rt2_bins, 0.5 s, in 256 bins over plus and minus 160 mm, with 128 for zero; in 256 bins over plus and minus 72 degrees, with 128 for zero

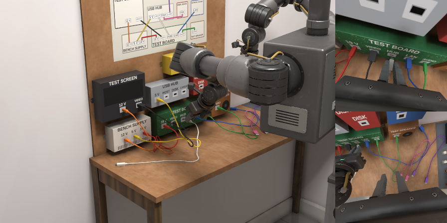R 449 -253 215, 26 -2 -97, -9 -100 0, 26. L 603 -115 73, 68 -13 -72, -18 -98 0, 12. Base. Camera -489 1357 780, 60 -73 -35, -78 -63 -2

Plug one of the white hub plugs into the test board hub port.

0 128 128 128 128 128 128 195 132 128 128 128 128 128 239 128 128 128
